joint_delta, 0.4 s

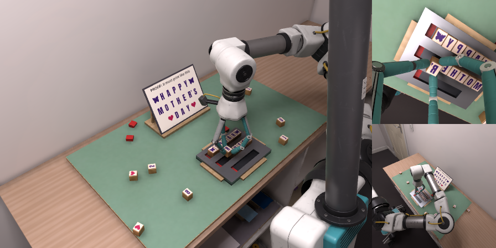R joints 134 47 -96 120 -66 93 -18, 431 -119 68, 0 0 -100, 0 -100 0, 20, tips 0 -14 197, 15 8 199, -16 8 199. Torso joints 153. Base. Camera 17 447 780, 54 -52 -66, -69 -72 0

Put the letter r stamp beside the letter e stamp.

R486486486504482499517485t500504499i484496494m515496496 B500500500
